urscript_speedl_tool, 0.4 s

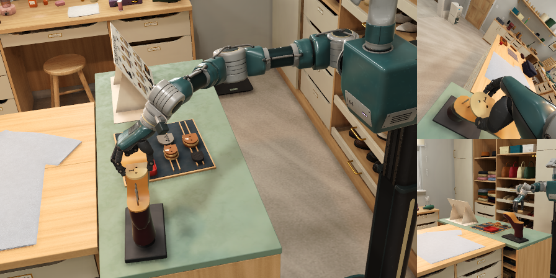R -247 858 1156, 0 100 -1, -99 0 -12, 54, tips 15 11 124, 24 80 126, 6 80 125, -10 43 56, -22 42 51. Base. Camera 1129, -3 56 83, 100 6 0

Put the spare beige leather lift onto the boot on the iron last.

speedl(in_tool([0.030, 0.012, 0.063, 0.01, -0.01, 0.02]), a=5)
rq_move(150)
set_thumb([0.000, 0.000, 0.000])
set_index([0.000, 0.000, 0.000])
set_middle([0.000, 0.000, 0.000])
set_ring([0.000, 0.000, 0.000])
set_little([0.000, 0.000, 0.000])
set_base([0.000, 0.000, 0.000])
